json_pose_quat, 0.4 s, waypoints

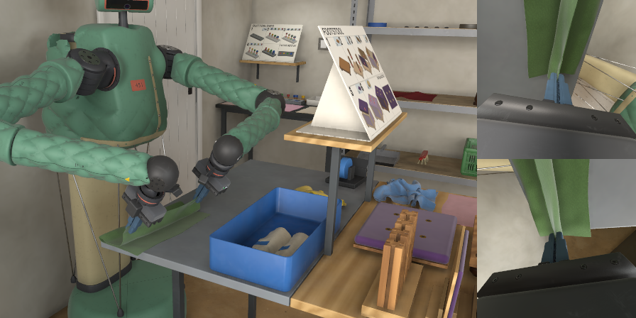R 545 -563 858, -54 7 -84, 83 -10 -55, 2. L 580 -292 858, -54 7 -84, -83 11 55, 2. Base. Camera 1311 -1423 1385, -44 85 -28, 88 47 2
{"right": {"position": [0.545, -0.563, 0.858], "rotation": [0.217, -0.719, -0.634, 0.187], "gripper": 0.002}, "left": {"position": [0.580, -0.292, 0.858], "rotation": [0.188, 0.631, -0.721, -0.216], "gripper": 0.002}, "base": [0.000, 0.000, 0.000]}

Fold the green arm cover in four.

{"right": {"position": [0.554, -0.565, 0.834], "rotation": [0.227, -0.716, -0.630, 0.200], "gripper": 0.000}, "left": {"position": [0.589, -0.293, 0.834], "rotation": [0.197, 0.627, -0.718, -0.227], "gripper": 0.006}}
